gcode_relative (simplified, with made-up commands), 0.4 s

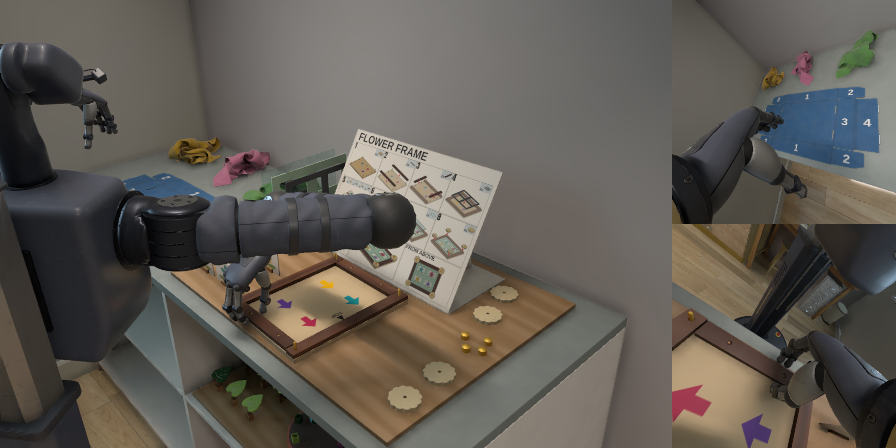R 269 -248 38, -1 -3 -100, -76 65 -1, 33, tips 16 22 124, 24 70 125, 7 71 126, -10 43 56, -22 42 51. L 596 216 300, 0 0 -100, -100 0 0, 96, tips 15 12 123, 21 -106 124, 4 -106 125, -13 -107 122, -28 -104 102. Base. Camera -721 -634 748, 88 18 -44, 18 -98 -5

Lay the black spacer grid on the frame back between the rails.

T1 G91 G1 X16.9 Y-6.4 Z42.8 A0.6 B-0.3 C-5.8 S22.4
T1 M100 (thumb) -1.0 5.8 0.4
T1 M100 (index) 0.0 -6.2 0.1
T1 M100 (middle) 0.0 -5.6 0.0
T1 M100 (ring) 0.2 -2.8 10.1
T1 M100 (little) 0.6 -3.0 9.1
